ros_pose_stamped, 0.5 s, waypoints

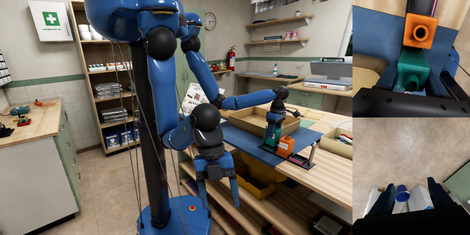R 326 -471 181, 22 -23 -95, 96 20 18, 69. L 555 142 103, 0 0 -100, -63 -78 0, 55. Base. Camera 346 -825 555, -32 87 -36, 95 32 -5
right_pose: {position: {x: 0.3262, y: -0.4714, z: 0.1807}, orientation: {x: 0.633, y: 0.757, z: -0.018, w: 0.162}}
right_gripper: {position: 0.0687}
left_pose: {position: {x: 0.5552, y: 0.1424, z: 0.1026}, orientation: {x: 0.943, y: -0.334, z: 0.000, w: 0.002}}
left_gripper: {position: 0.0555}
base: {forward: 0.0000, left: 0.0000, turn_left: 0.000}

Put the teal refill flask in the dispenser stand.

right_pose: {position: {x: 0.3261, y: -0.4713, z: 0.1808}, orientation: {x: 0.633, y: 0.757, z: -0.018, w: 0.162}}
left_pose: {position: {x: 0.5549, y: 0.1416, z: 0.0920}, orientation: {x: 0.943, y: -0.334, z: 0.000, w: 0.002}}
left_gripper: {position: 0.0456}
